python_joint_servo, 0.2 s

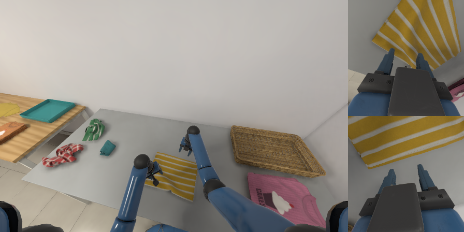R joints -11 26 76 11 -102 -145, 570 -78 881, -4 19 -98, 38 91 16, 58. L joints -11 -6 119 10 -103 37, 410 111 889, 12 -19 -97, 36 -90 23, 58. Torso joints 717. Base. Head 0 42. Camera 114 0 1650, 74 0 -67, 0 -100 0
right.servo_j([-0.190, 0.450, 1.331, 0.196, -1.785, -2.527])
right.gripper.move(0.058)
left.servo_j([-0.199, -0.097, 2.070, 0.171, -1.806, 0.639])
left.gripper.move(0.058)
torso.move(0.717)
base.move(0.000, 0.000, 0.000)
head.move(0.000, 0.734)

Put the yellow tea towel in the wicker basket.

right.servo_j([-0.229, 0.464, 1.289, 0.169, -1.779, -2.522])
left.servo_j([-0.277, -0.115, 2.074, 0.128, -1.809, 0.550])
head.move(0.000, 0.736)
